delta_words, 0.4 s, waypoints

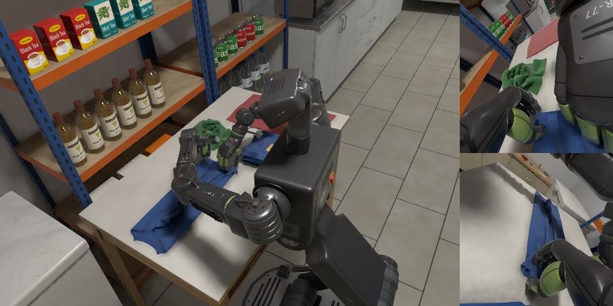R -88 1026 1134, 0 100 0, -77 0 -64, 26, tips 15 26 124, 21 67 125, 4 67 125, -12 68 122, -28 70 109. L -203 1024 1208, -1 100 1, -16 1 -99, 27, tips 15 -26 124, 21 -68 125, 4 -68 126, -13 -68 122, -27 -70 109. Base. Camera 1872, -6 64 77, 100 10 0

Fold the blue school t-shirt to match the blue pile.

R down 7 open 1t500500500i500500500m500500500r500500500l500500500 L down 6 open 1t500501500i500500500m500500500r500500500l500501500 B500500500
